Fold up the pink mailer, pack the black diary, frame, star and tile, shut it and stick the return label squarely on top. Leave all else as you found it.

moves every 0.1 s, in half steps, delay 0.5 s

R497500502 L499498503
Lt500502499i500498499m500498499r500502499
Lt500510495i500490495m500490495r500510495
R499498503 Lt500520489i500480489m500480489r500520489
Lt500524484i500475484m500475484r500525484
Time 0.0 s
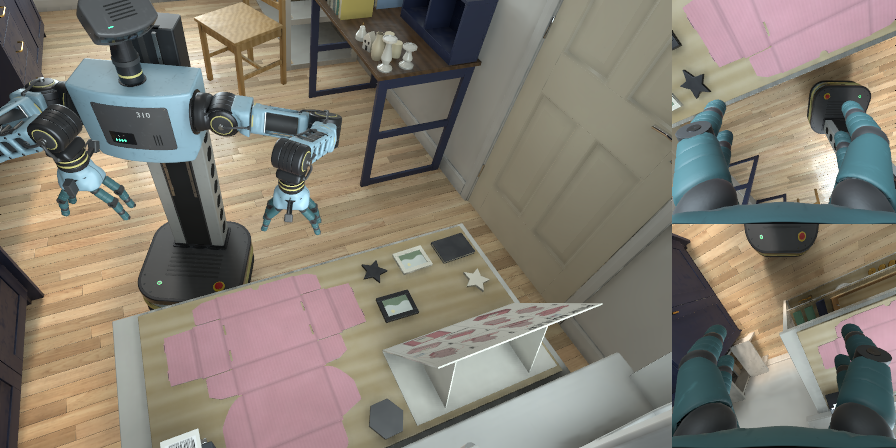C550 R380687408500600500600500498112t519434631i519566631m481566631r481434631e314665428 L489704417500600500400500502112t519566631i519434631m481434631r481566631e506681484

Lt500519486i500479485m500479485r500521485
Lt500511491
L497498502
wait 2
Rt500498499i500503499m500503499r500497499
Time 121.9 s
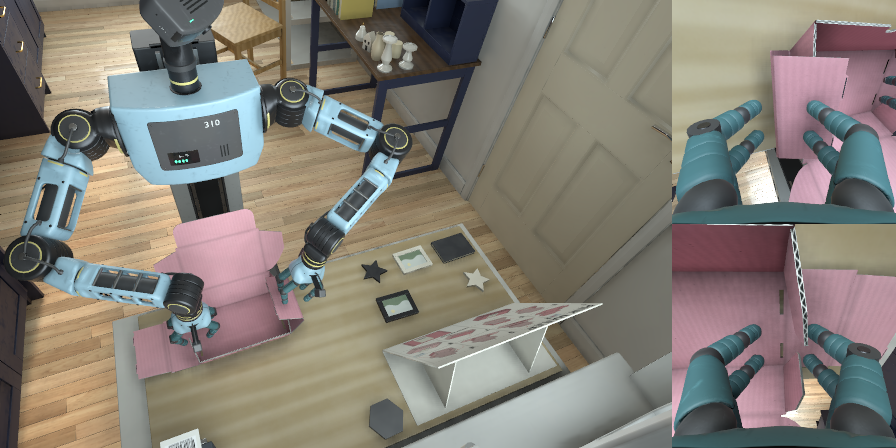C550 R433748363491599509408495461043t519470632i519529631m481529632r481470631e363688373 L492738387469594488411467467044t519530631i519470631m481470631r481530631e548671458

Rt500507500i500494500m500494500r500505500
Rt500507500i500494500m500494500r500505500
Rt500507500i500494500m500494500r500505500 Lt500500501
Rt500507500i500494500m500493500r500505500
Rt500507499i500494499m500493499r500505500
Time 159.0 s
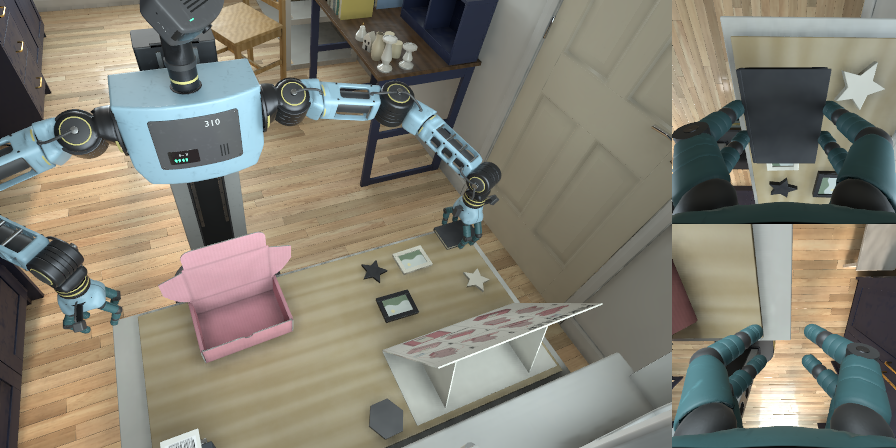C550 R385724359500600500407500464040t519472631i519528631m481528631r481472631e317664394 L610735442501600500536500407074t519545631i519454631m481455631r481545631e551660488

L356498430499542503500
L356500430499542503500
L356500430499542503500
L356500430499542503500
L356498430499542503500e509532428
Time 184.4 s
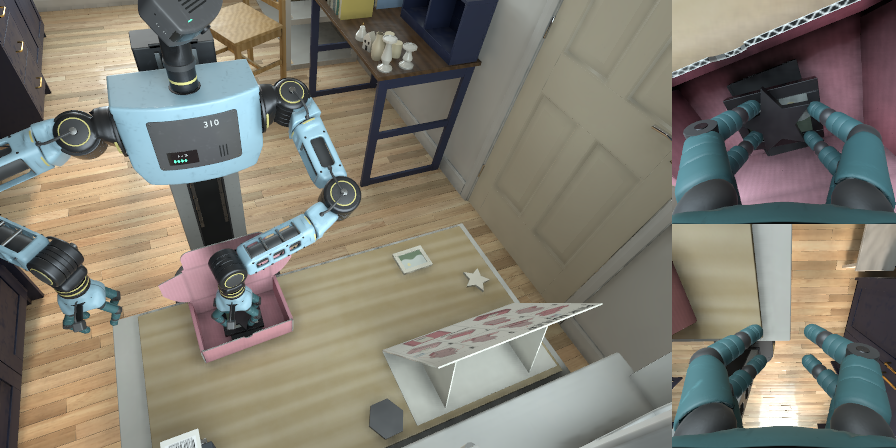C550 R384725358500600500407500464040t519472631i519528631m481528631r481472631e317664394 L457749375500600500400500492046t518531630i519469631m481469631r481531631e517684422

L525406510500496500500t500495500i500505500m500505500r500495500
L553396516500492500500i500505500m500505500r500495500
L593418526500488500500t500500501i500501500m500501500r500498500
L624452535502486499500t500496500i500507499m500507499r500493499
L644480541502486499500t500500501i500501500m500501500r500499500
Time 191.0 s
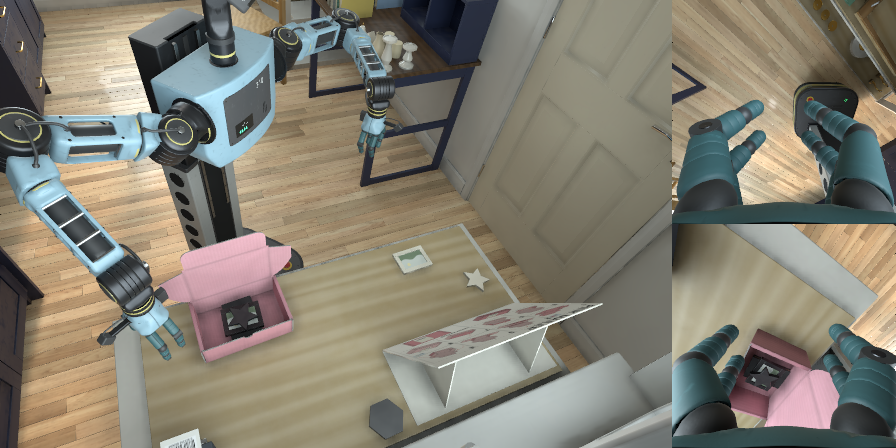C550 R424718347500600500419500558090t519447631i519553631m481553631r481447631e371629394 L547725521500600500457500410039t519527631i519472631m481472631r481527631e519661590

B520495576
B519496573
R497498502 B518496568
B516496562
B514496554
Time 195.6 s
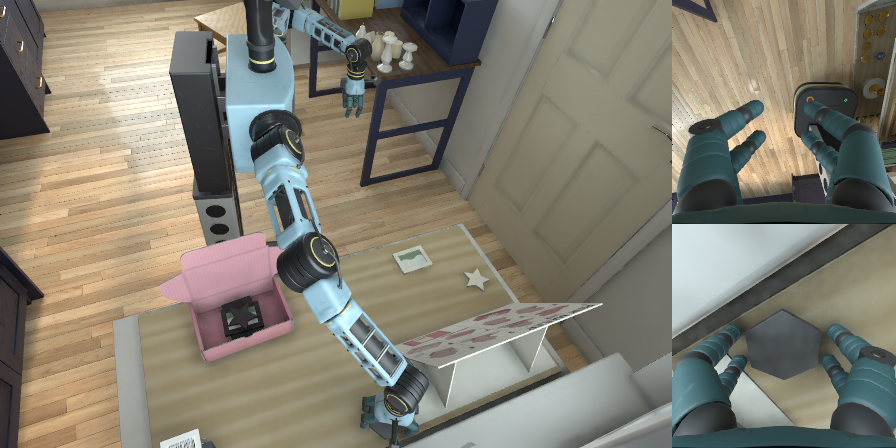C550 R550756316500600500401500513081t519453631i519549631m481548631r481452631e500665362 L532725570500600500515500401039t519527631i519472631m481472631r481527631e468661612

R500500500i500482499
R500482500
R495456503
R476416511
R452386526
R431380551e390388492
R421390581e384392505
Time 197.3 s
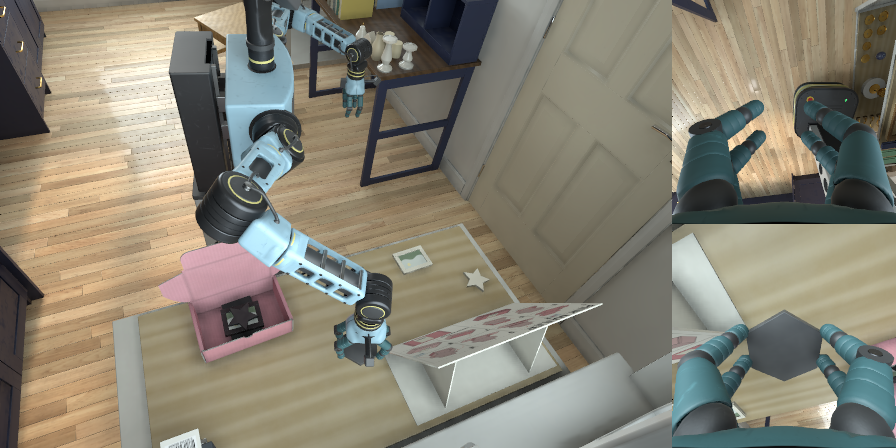C550 R531723350501600498400500494070t519457631i519544631m481544631r481457631e468631364 L532725570499600500515500401039t519527631i519472631m481472631r481527631e469661612

R594496630503430501500
R598498627502430499500
R599498626502430499500
R598498627502430499500
R597498626502432499500e643648546
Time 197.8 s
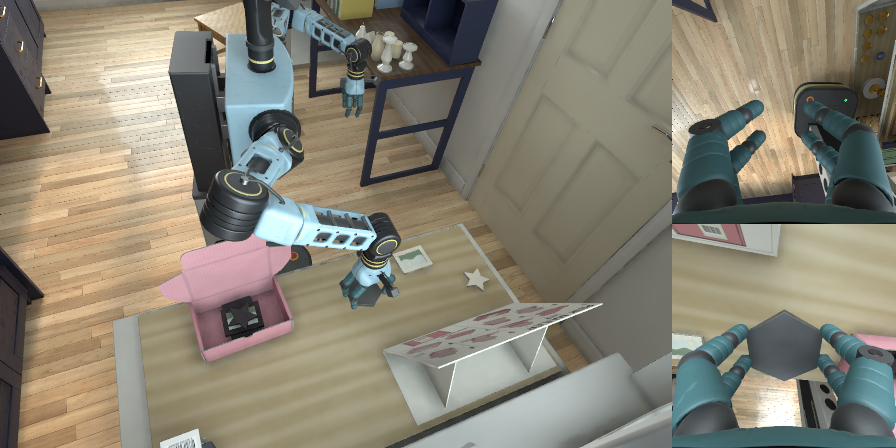C550 R537718382500600499417499445070t519457631i519544631m481544631r481457631e469630364 L532725570500600500515500401039t519527631i519472631m481472631r481527631e468661612

R594498622501434497500
R581498605501444497500
R560498580501456497500
R532498546501474497500
R513498520
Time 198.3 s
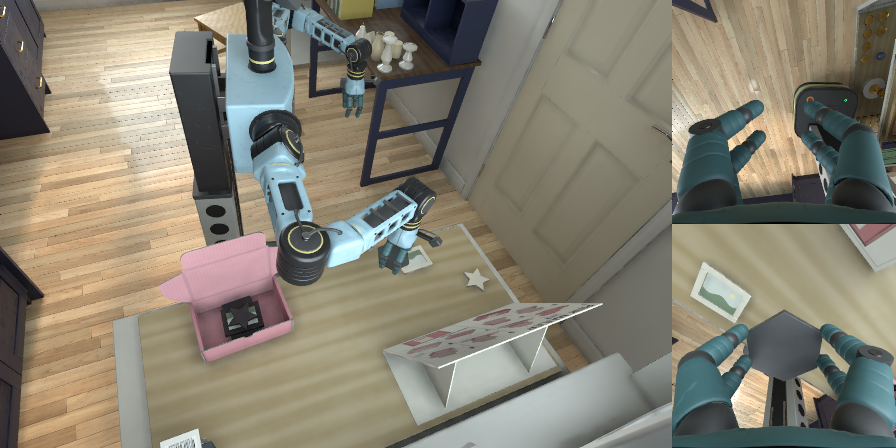C550 R559718409499600500456499410070t519457631i519544631m481544631r481456631e497656360 L532725570500600500515500401039t519527631i519472631m481472631r481527631e468661612

hold
hold
hold
hold
R497498499
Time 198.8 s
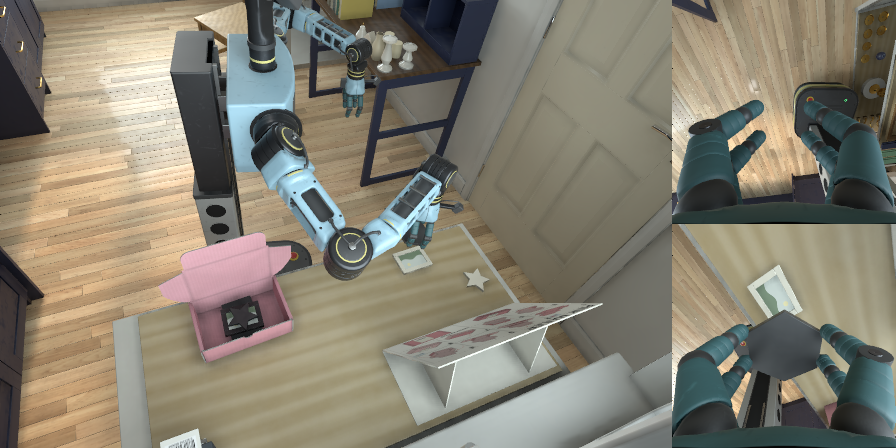C550 R573718428499600500489500401070t519457631i519544631m481544631r481456631e519674374 L532725570500600500515500401039t519527631i519472631m481472631r481527631e468661612

R496498498
R498498497
R498498497
hold
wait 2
B499500497
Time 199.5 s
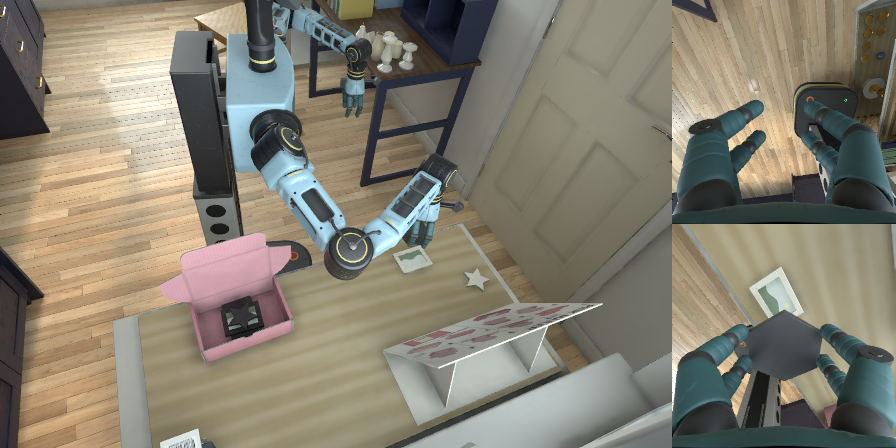C550 R573718428500600500490500401070t519457631i519544631m481544631r481456631e520674374 L532725570500600500515500401039t519527631i519472631m481472631r481527631e468661612

B497501488
B493502476
B489503463
B486504452
B484505442
B482506435
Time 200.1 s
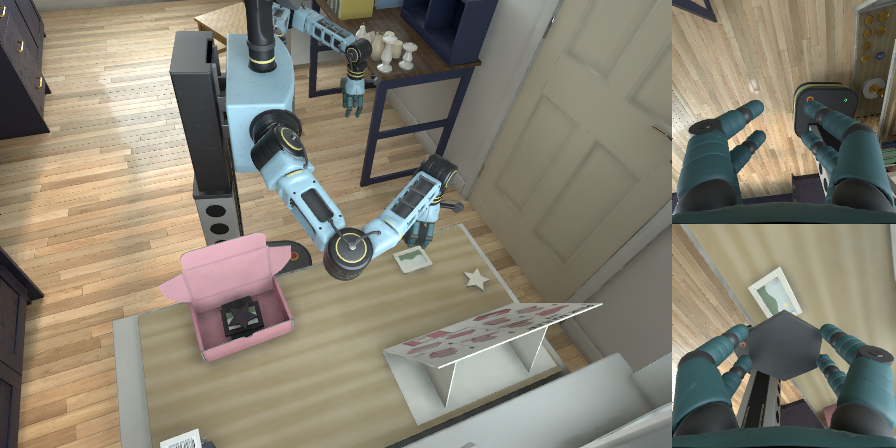C550 R573718427500600500489500401070t519457631i519544631m481544631r481456631e519674374 L532725570500600500515500401039t519527631i519472631m481472631r481527631e468661612

B480507429
B479507426
B478507424
B479507426
B480507429
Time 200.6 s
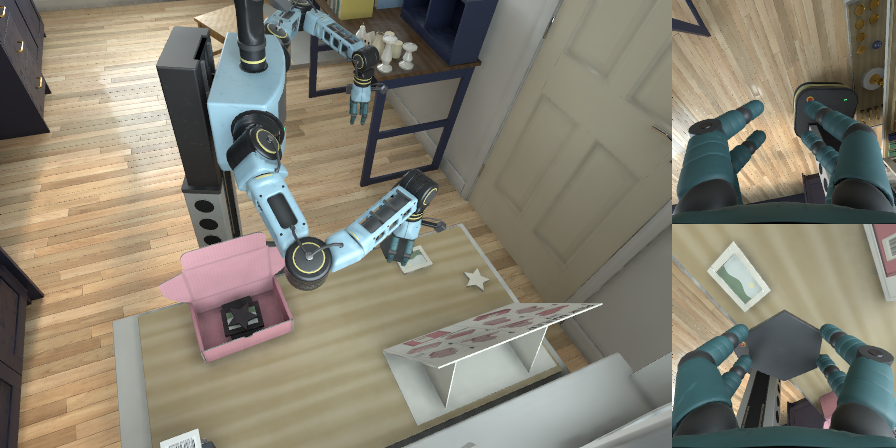C550 R557718411500600500474500403070t519457631i519544631m481544631r481456631e495674366 L538725558500600500500500400039t519527631i519472631m481472631r481527631e481661609

B482506435
B484505443
B487504453
B490503464
B493502476
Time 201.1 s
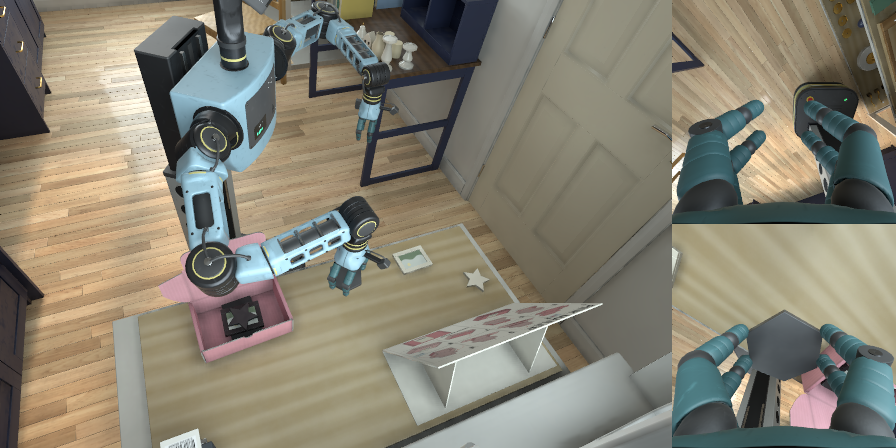C550 R521718388500600500449500414070t519457631i519544631m481544631r481456631e450674362 L544725535500600500472500404039t519527631i519472631m481472631r481527631e504661599

B497501489
B500499493
B502496485
B504492472
B505488460
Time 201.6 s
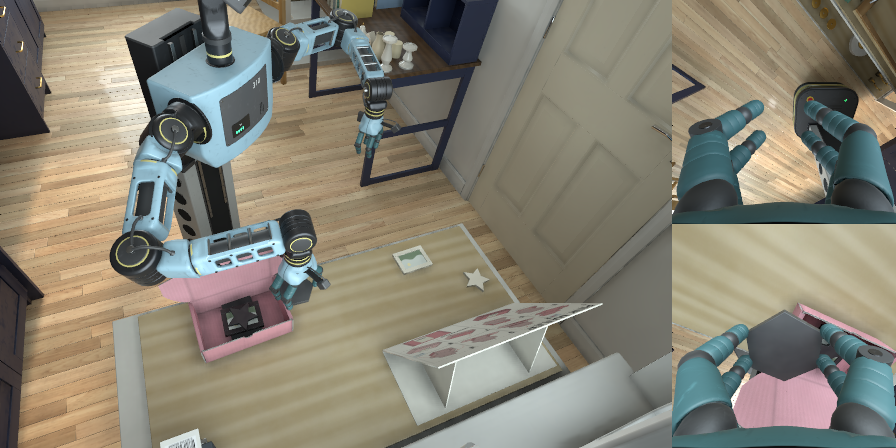C550 R493718378500600500433500426070t519457631i519544631m481544631r481456631e418674367 L544725518500600500454500411039t519527631i519472631m481472631r481527631e518661589

B506485449
B507483440
B508482433
B508480428
B508479425
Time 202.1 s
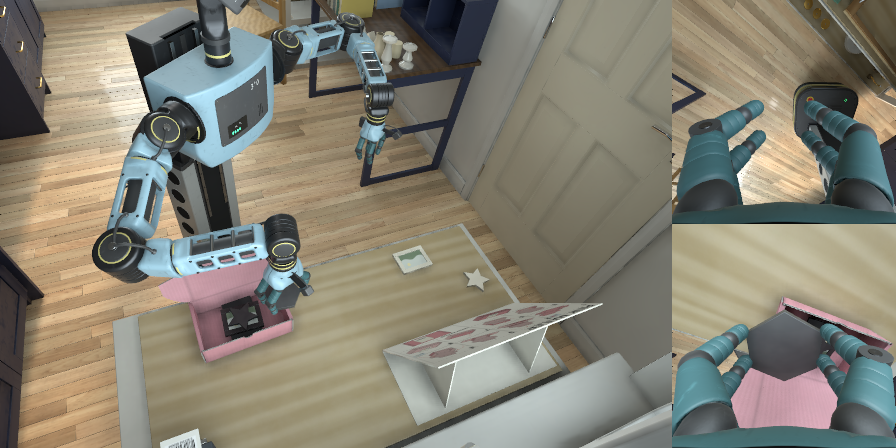C550 R485718373500600500428500431070t519457631i519544631m481544631r481456631e409674367 L545725509500600500448500415039t519527631i519472631m481472631r481527631e523661581

B508479424
B508479426
B508480430
B508483436
B507485445
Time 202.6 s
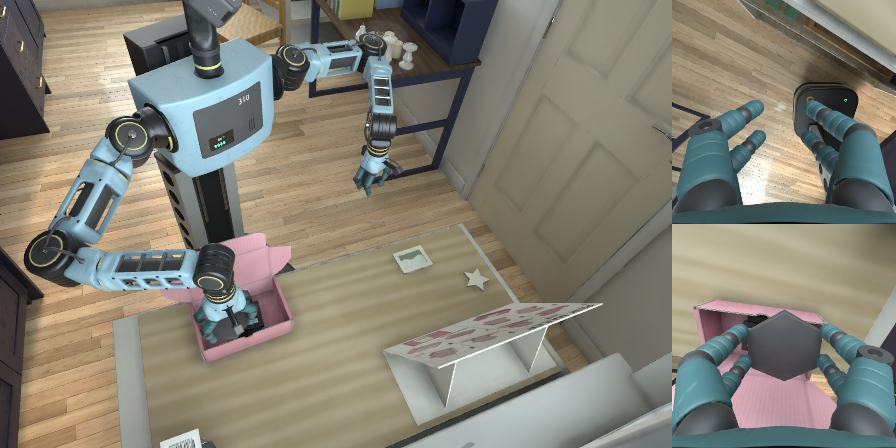C550 R454718353500600500414500449070t519457631i519544631m481544631r481456631e378674365 L544725472500600500430500429039t519527631i519472631m481472631r481527631e539661547

B505488455
B504491466
B502494479
B501497491
hold
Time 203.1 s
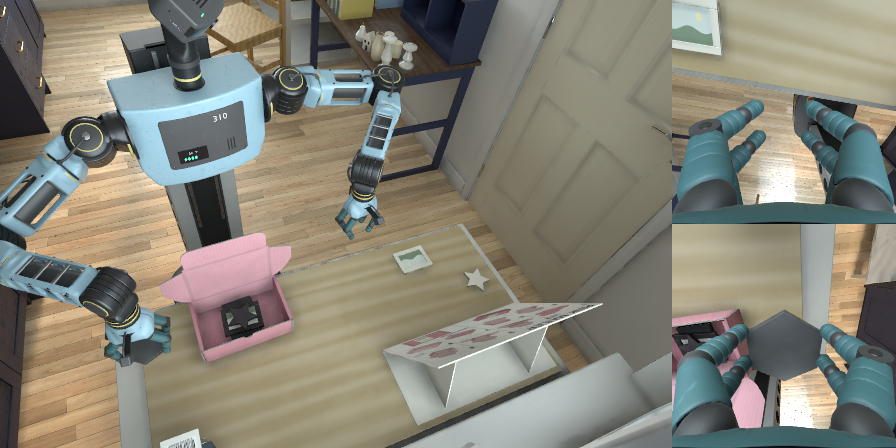C550 R412718340500600500403500474070t519457631i519544631m481544631r481456631e343674371 L531725430500600501413500451039t519527631i519472631m481472631r481527631e547661504

hold
hold
hold
hold
R523510514500502500500
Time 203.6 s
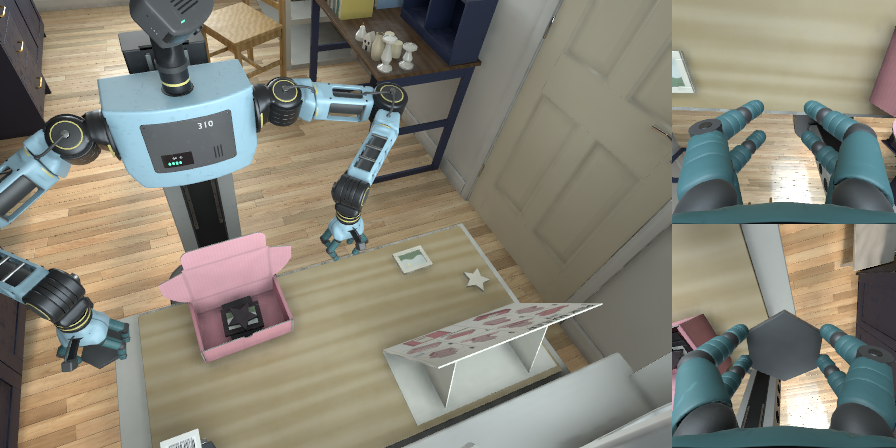C550 R395718338500600500401500485070t519457631i519544631m481544631r481456631e330674377 L523725414500600501408500461039t519527631i519472631m481472631r481527631e547661486

R550520527500504500500
R583534542500506500500
R603542550500508500500
R616540559500508500500t499511499i501482499m501479498r501520498
R619532564499508498500i501482499m501479498r501520498
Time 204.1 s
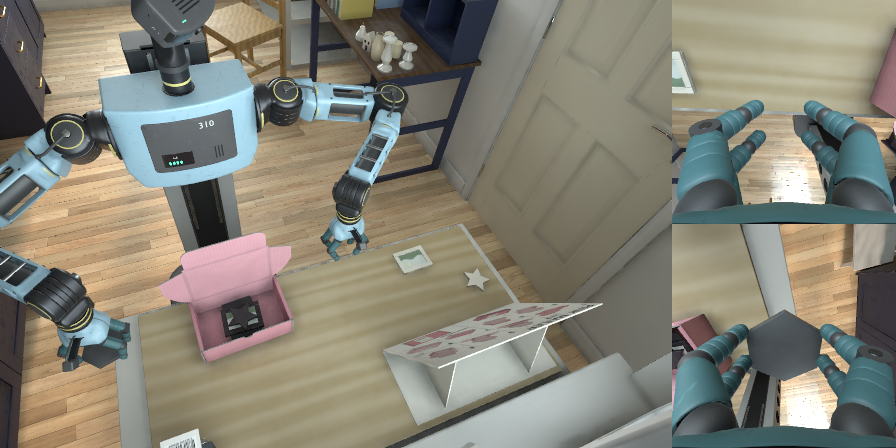C550 R395718338500600500401500485070t519457631i519544631m481544631r481456631e330674377 L523725414500600500408500460039t519527631i519472631m481472631r481527631e547661486

R622518569499508498500i501482499m501479498r501520498
R622508572499510498500i501482500m501479499r501519499e603518475
R621500575499510498500i501482500m501479499r501519499e605506476
R621496575501510497500i501482499m501479498r501519499e608490476
R621492575502508499500t500511500i501482499m501479498r501519499e616492485
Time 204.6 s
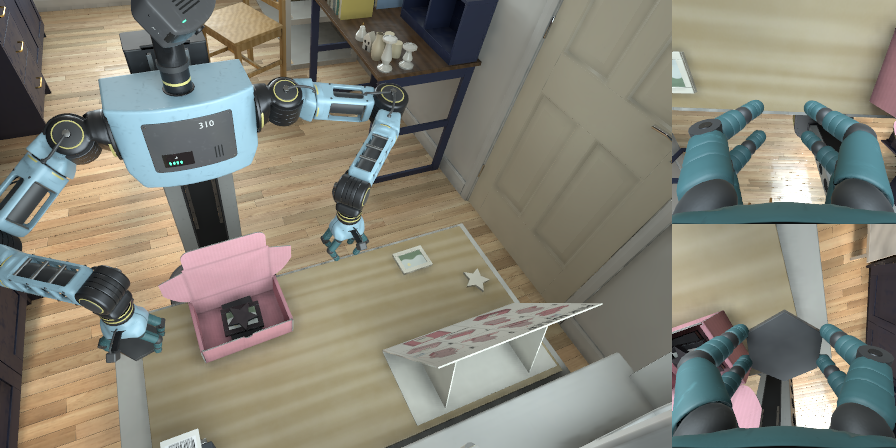C550 R412725347499600500401499490070t519457631i519544631m481544631r481456631e341682372 L523725414500600500408500460039t519527631i519472631m481472631r481527631e547661486

R616492571502508499500i501482499m501479498r501519499e615484491
R598492561499506498500i501482499m501479498r501519499e597480495
R572494546499506498500i501482499m501479499r501520499e571482500
R539496527i501482499m501479499r501520499
R515496512i501482499m501479499r501520499
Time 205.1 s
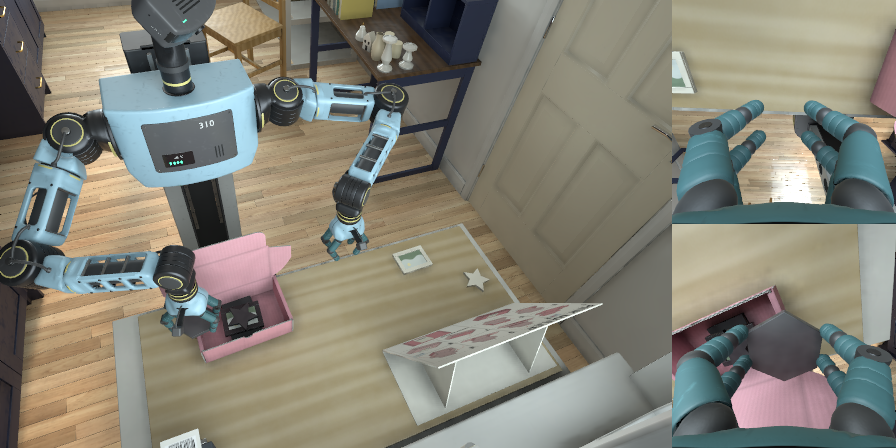C550 R439728362500600500400499497070t518457631i519544632m481544631r481457631e364686367 L523725414500600500408500460039t519527631i519472631m481472631r481527631e547661486

Ri501482499m501479498r501520499
R498498501501500497500i501482499m501479498r501520499
Ri501482499m501479498r501520499
Ri501482499m501479498r501520499
R498506501500488500500t500518498i501472496m501470495r501529495 L490490499503490508500t500495500i500505500m500505500r500496501
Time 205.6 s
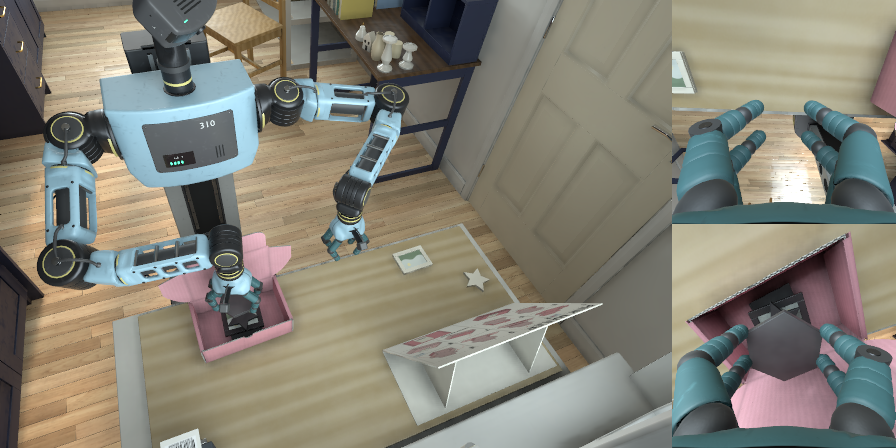C550 R459727374499600500400499502070t519457631i519544632m481544631r481456631e384683367 L523725414500600500408500460039t519527631i519472631m481472631r481527631e547661486

R500522500500470500500t500520498i501470495m501467494r501532495 L476472496510472522500
R499540498500448500500i501470495m501467494r501532495 L460452492516450540500i500505500m500505500r500496500
R500558500500432500500t499518498i501472496m501469495r501531495 L444434490522428557500t500499500i500502500
R497568499500436500500t499512499i501476497m501472496r501529496 L434422490527414568500t500494498i500510497m500510497r500490497
R498574501t500486501i500517501m500518501r500483501 L430416490528408574500t500498500i500502500m500502500r500497500
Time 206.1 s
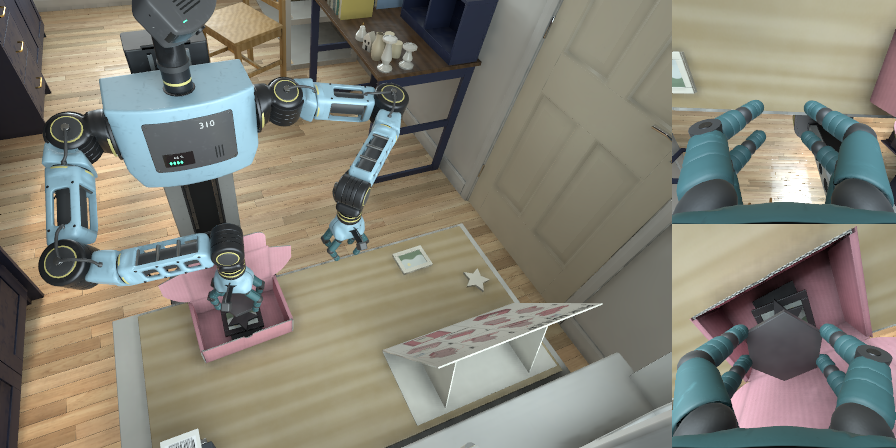C550 R459727375500600500400500502070t519457631i519544632m481544632r481456632e384683367 L523725414500600500408500460039t519527631i519472631m481472631r481527631e547661486

R497564502499482498500m500524503 L430416490528410574500t500495499i500508498m500508498r500492498
R497540502m500522503 L451440493520436554500t500502501i500498501m500498501r500502501
L473468496511466529500
Ri500504500 Lt500502501m500496501
hold
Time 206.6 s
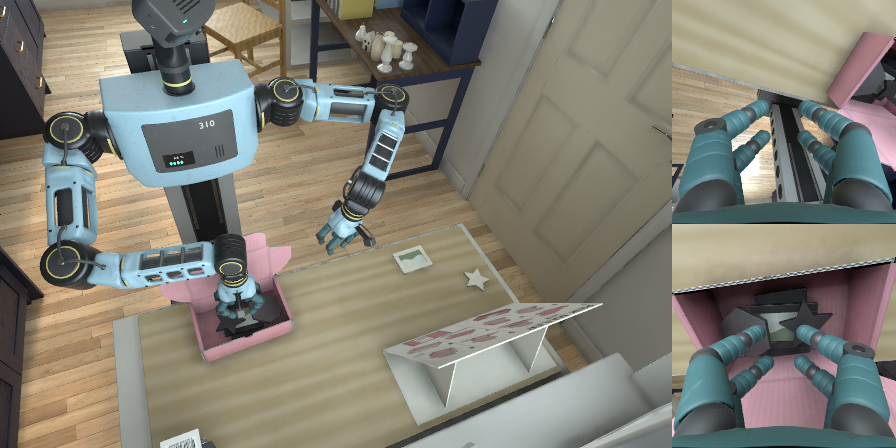C550 R460736374499600500406500466027t518475629i519518628m481517628r481483628e384684367 L514715413469595505433482428028t519522631i519478631m481478631r481522631e547660485

hold
hold
Li500499500
hold
hold
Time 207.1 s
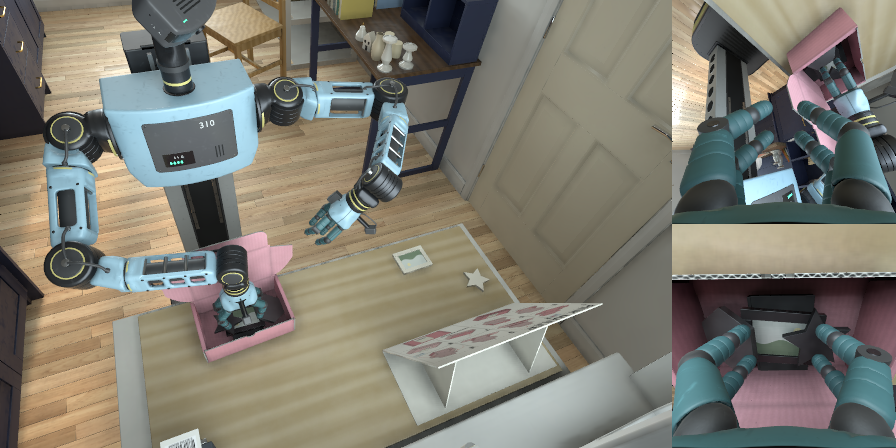C550 R460745374500600500409500459064t519459631i519540631m481540631r481460631e383687368 L504703411438578497476477406025t519521631i519480631m481480631r481520631e547659489

hold
L504506502497508492500
L507506503496510490500
R497504499 L486484500505484511500
R497510499 L455454496515448542500
L431434492524420563500
Rt500495500i500506500m500506499r500494500 L419432488526412571500
Rt500488500i500513500m500513500r500485500 L410452477524424560500
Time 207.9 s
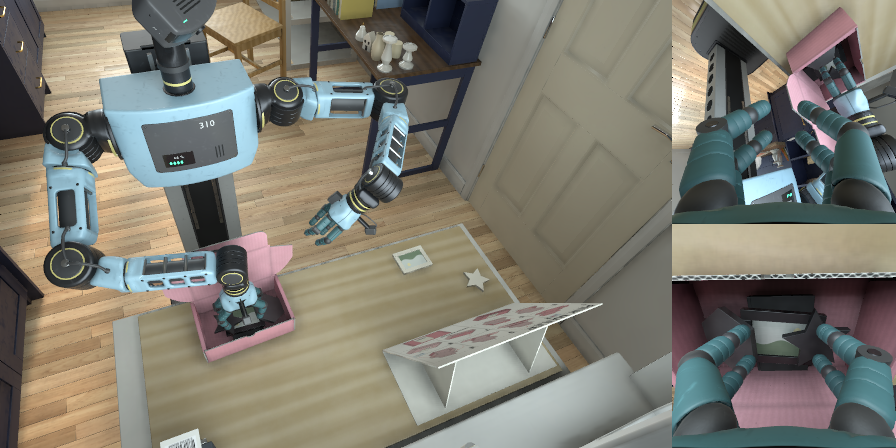C550 R460745374500600500409500459065t519459631i519540631m481540631r481460631e383687368 L505704411438579497475477406026t519521631i519479631m481479631r481521631e547659489

Rt500495500i500505500m500505500r500491500 L403476467517444546500
R497498499t500487500i500513500m500514500r500481499 L399504460511468529500
R498496501t500480498i500522498m500522498r500477497 L403524460504484514500
R498494501t500478497i500524496m500524496r500478496 L420528468
Rt500484496r500487496 L444524479
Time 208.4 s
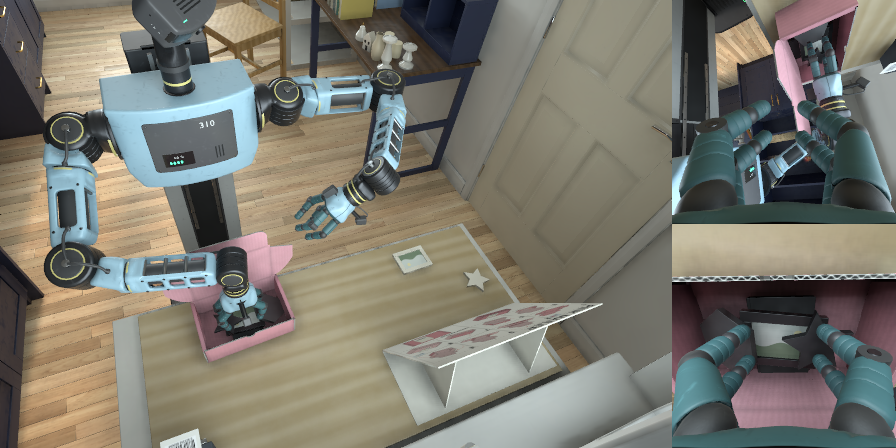C550 R460746374500600500409500459067t519458631i519541631m481541631r481459631e383687368 L495695409423561479515485402026t519521631i519479631m481479631r481521631e545655497

L466512491
hold
hold
R499502498
R504512488503500501500
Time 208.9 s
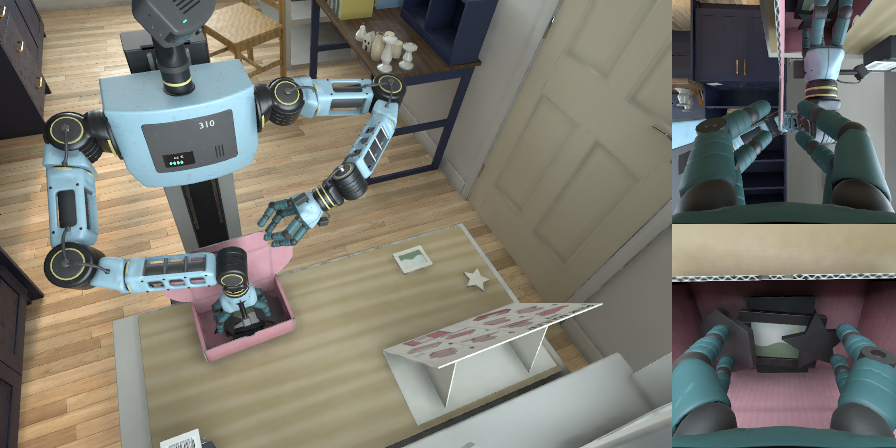C550 R460746374500600500409500459112t519434630i519565630m481565631r481432629e383687368 L475695401419546463541499409026t519521631i519479631m481479631r481521631e546659492

R510524475506500501500
R515542464507500503500
R516554462509498504500
R511550472507498503500 L498500501
R502542485504500502500 Lt500495500i500505500m500505500r500496500
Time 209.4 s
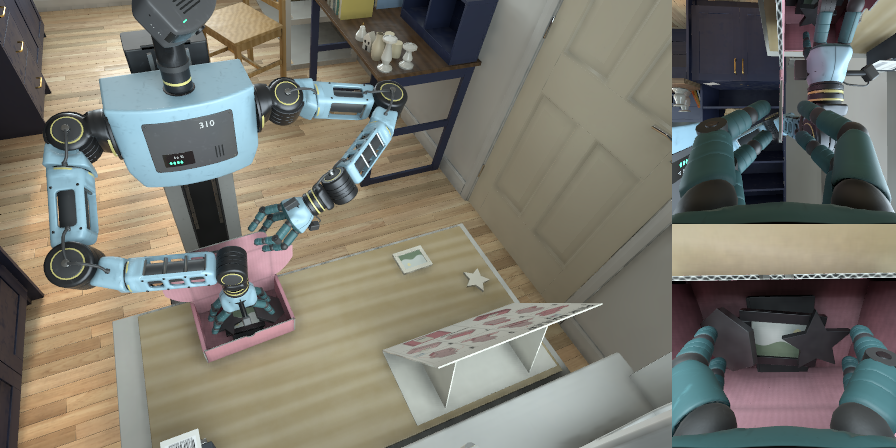C550 R460746374500600500409500459112t519427627i519573627m481573628r481427627e383687368 L472697400419546463541499409026t519521631i519479631m481479631r481521631e547661489

R496530493r500509506
R495520496498500504500r500515509 Lt500495500r500496500
Rr500519512 Lt500495500i500505500m500505500r500496500
Rr500523513 Lt500495500i500504500m500505500r500496500
Rr500526514 Lt500495500i500505500m500505500r500496500
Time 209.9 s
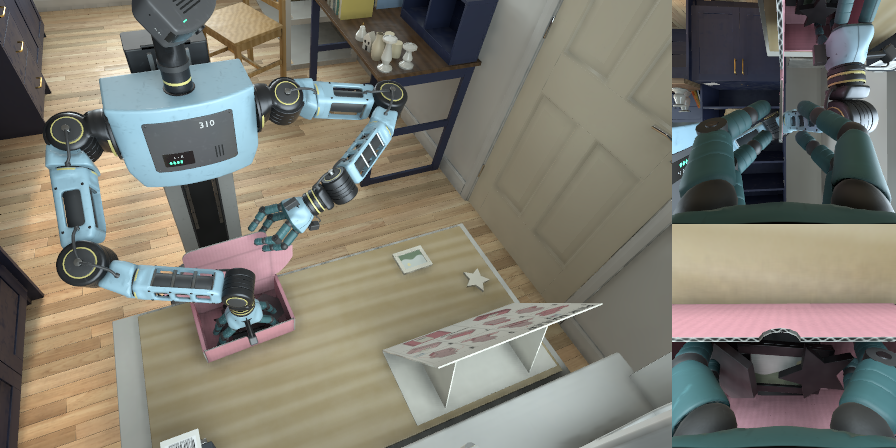C550 R463753368498600506409501458112t519426627i519573627m481573627r481419622e388688370 L472697400419546463541499409026t519521631i519479631m481479631r481521631e547661489

Rr500529514 Lt500495500i500505500m500505500r500496500
Rr500532515 Lt500495500i500505500m500505500r500496500
Rr500534515 Lt500495500i500505500m500505500r500496500
Ri500498501r500536515 Lt500495500i500505500m500505500r500496500
Rr500539515 L498498497504500502500t500499500i500505500m500501500r500496500
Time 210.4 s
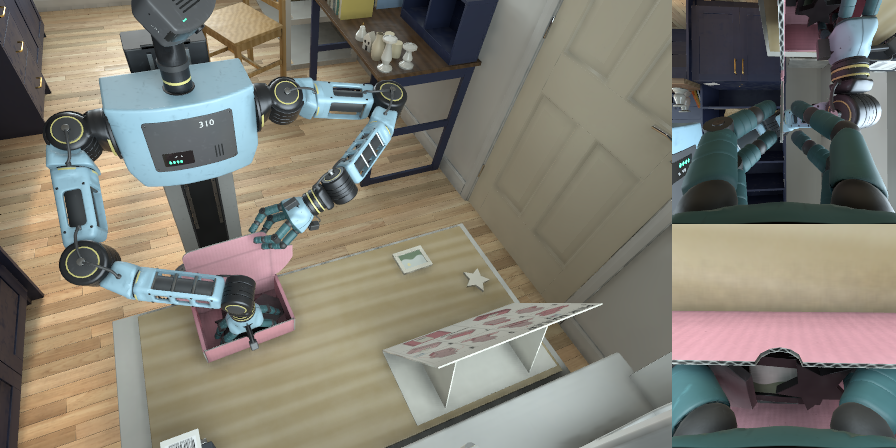C550 R464755367500600508409503458112t519427627i519574627m481573627r481413619e389689371 L472697400419546463541499409012t519513631i519485631m481485631r481515631e547661489

Rr500541515 L501500490521500510500i500499500r500496501
Rr500543515 L504502481543500520500t500494497i500506497m500506497r500496498
Ri500497502r500544515 L510506470571500530500t500486493i500517491m500519491r500485492
Rr500546515 L512512464591500539500t500479489i500527484m500530482r500476484e501534412
Rr500548515 L514522463604500545500t500477487i500529482m500533478r500475483
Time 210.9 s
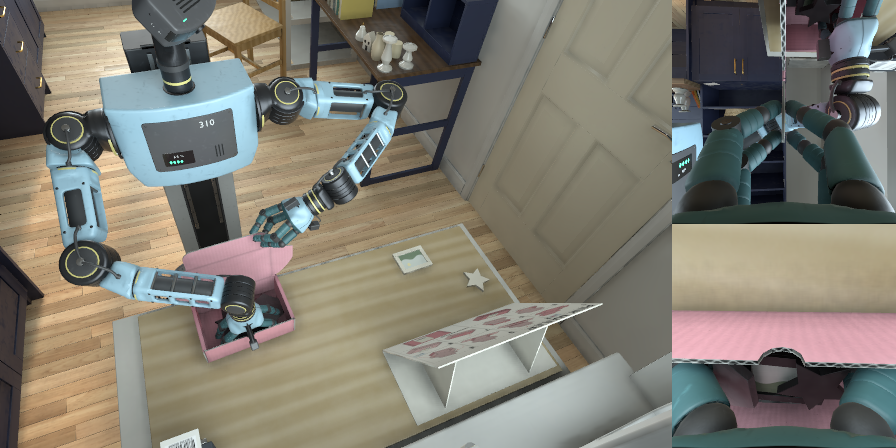C550 R464755367500600508409504458112t519427627i519574626m481573627r481415620e388689371 L472697400419546463541499409001t519508632i519491631m481491631r481511631e547661489

Ri500497501r500550514 L512530464612498550500i500527483r500477485
Ri500497501r500551514 L511538469618498551500m500533478r500478486
Ri500497501r500551513 L508546476618498551500m500533479
Rr500552513 L506548484615500550500
L504550491610498546500
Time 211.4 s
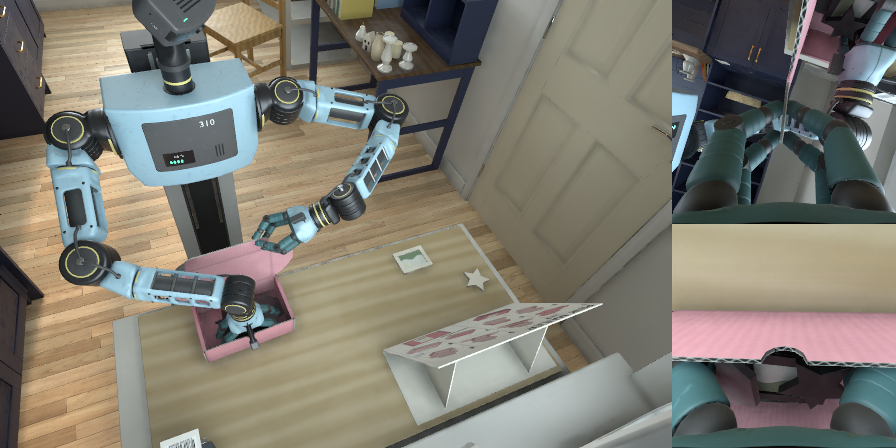C550 R464755368501600509409505458112t519427627i519574627m481573627r481418622e388689371 L473698396412542479538537415000t518507631i519494630m481490632r481504629e547666479

Rr500552512 L501546497602498544500
L498542504593498538500
L495536508578498533500
Ri500499501 L496528509564498526500m500533478r500478486
L497518507541498516500e496512500
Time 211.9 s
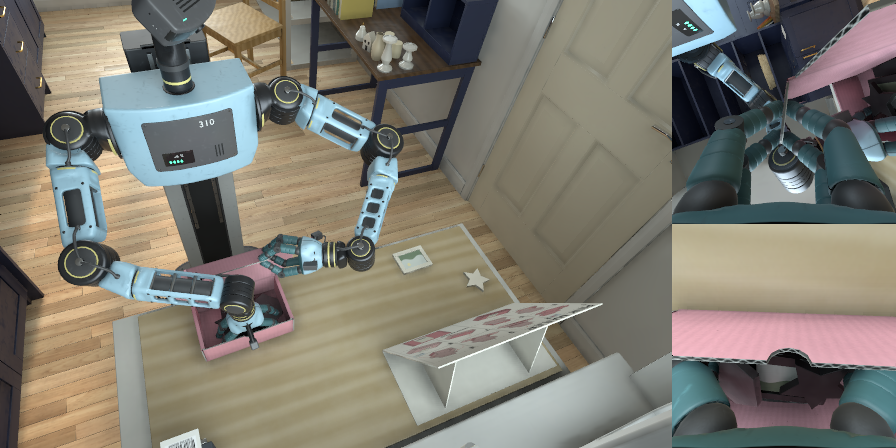C550 R464755368502600509409505458112t519427627i519572627m481573627r481420623e388689371 L476704390401511503510597476000t518507631i519494630m481491631r481504629e543677461

L499506503515498505500t500483491i500521488m500526485r500483490
Ri500499500 L502488496473500487500t500494498i500507497m500509496r500494497
L504472491433500469500t500501500i500499500m500499500r500501500
L504460491404500457500t500503500i500497500m500497500r500503500
L500454496393498452500t500500499i500500499m500500499r500500499
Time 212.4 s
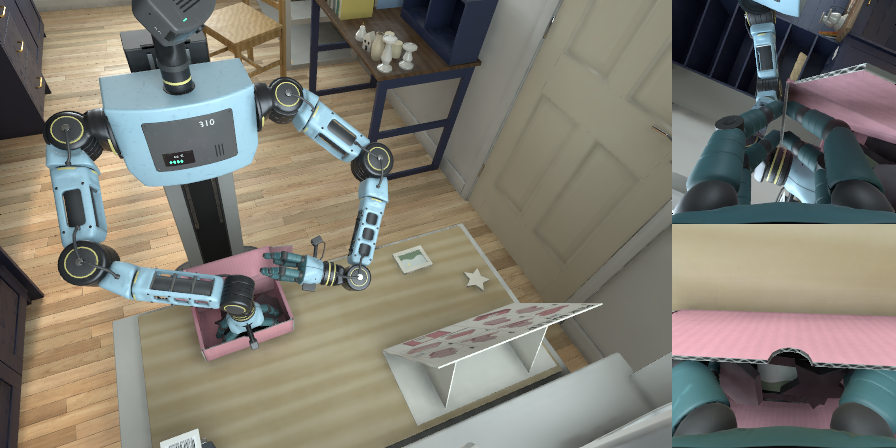C550 R464755368502600509409506458112t519427627i519572627m481573627r481421624e388689371 L475712391402480501482590539000t518507631i519494630m481491631r481504629e538686457

L498458501403500455500t500502499i500499499m500499499r500502499
L505464504420500463500t500509500i500492500m500493499r500509501
L544468503447500477500t500517500i500481500m500483499r500518502
Ri500501500 L583470500471500488500t500514500i500484500m500486499
Ri500501500m500499500 L575478499i500490500m500492500r500512501
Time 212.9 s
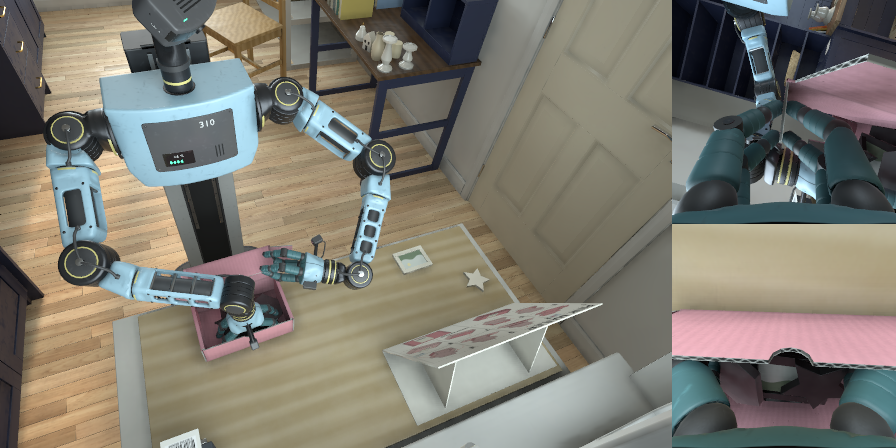C550 R464755368502600509409506458112t519427627i519572627m481573627r481422624e388689371 L476709390400492504492598517001t518509632i519492631m481488632r481506630e540682457

L544488498496500498500m500499500
hold
hold
Ri500499500 Lr500501500
hold
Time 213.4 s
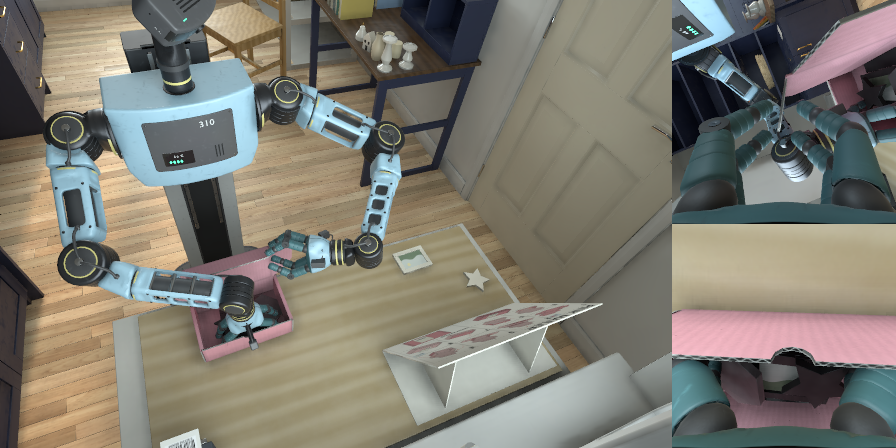C550 R464754367502600509409506458112t519427627i519572627m481574627r481423625e388689371 L480703391402518501516592465023t518520631i519481631m481479631r481516630e545674464

Rm500498501
L496500498
L494502494
L492502495
Rm500497501
L496500498
Ri500501500
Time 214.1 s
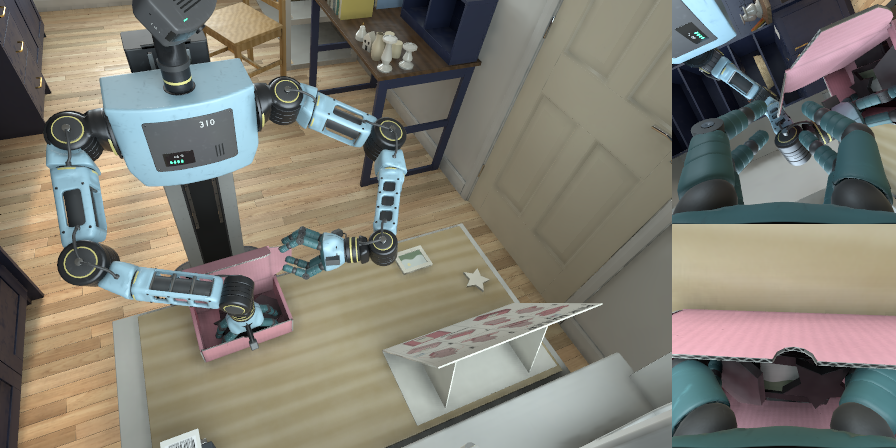C550 R464754367502600510409506458112t519427627i519572627m481574627r481424625e388689371 L488701391402519500518591462034t518525631i519475631m481475631r481525631e545673465

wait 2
R486518497493502500500t500512504i500489504m500502499r500526509 L503512527479492492500t500510500i500490500m500490500r500510500
R486514497494504490500i500487504r500517507 L509528558454482484500
R485510498495504492500r500514506 L516544596426470473500
R488508500t500505501i500491503 L519554619410462467500
R491506501i500494503m500501500 L520562632401458463500
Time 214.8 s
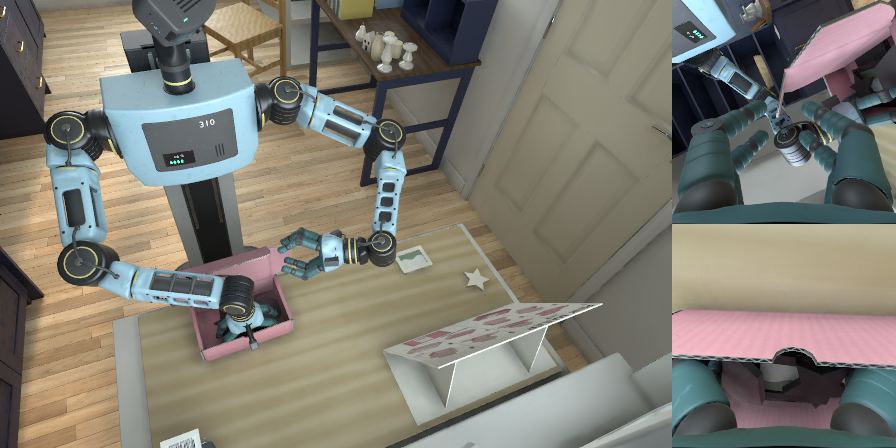C550 R464754367502600510409506458112t519427627i519573627m481573627r481424625e388689371 L487701390402519500518591462034t518525631i519475631m481475631r481525631e545673464

R493504500500502500500i500492503m500499500r500501500 L513564629400458462500e462396645
R493502500t500506502i500483505m500491504r500509504 L481560593404460464500e468436591
R493502500t500506502i500484505 L441552549410462467500
Rt500507501i500483504m500490504r500512505 L424542511436472474500
Rt500503500i500487503m500495502r500510504 L427530490468484483500
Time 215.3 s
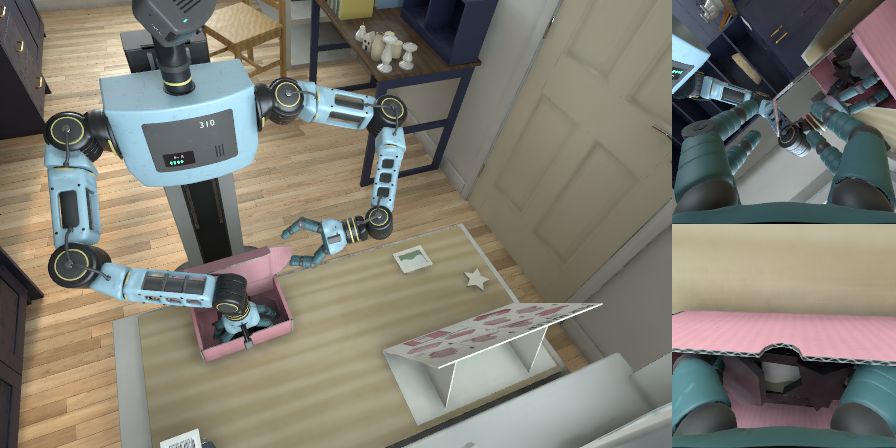C550 R463754367507599507409510460112t519438631i519569628m481576625r481426626e383689370 L490708403407527476536569437053t518535631i519466631m481466631r481534631e546665487

Rt500502500i500488503m500495503r500510505 L448516486
Rt500503500i500487502m500493503r500512505 L472506489
Rt500504500i500485503m500491504r500514506 L495500482
Rt500504500i500484502m500489504r500516506 L514498463
Rt500505500i500483502m500487505r500518507 L521498447504502495500
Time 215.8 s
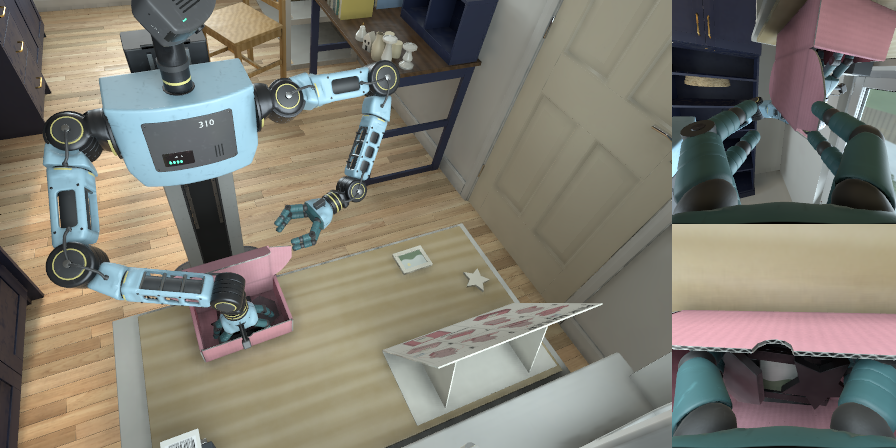C550 R462754367507600506409509461101t519445633i519562631m481571627r481426626e383689370 L484719419426517435567506426054t518535631i519465631m481465631r481535631e541655505

Rt500492499i500503500m500498501r500507503 L516498440510500489500
Rt500489499i500507500m500490503r500516505 L505496437515500483500
Rt500489499i500510499m500489502r500518505 L492496436518500479500r500506501
Ri500510498m500487503r500520505 L479496440518500479500r500508501
Rm500487503r500521506 L467496448517498482500t500498500i500502500m500502500r500505501
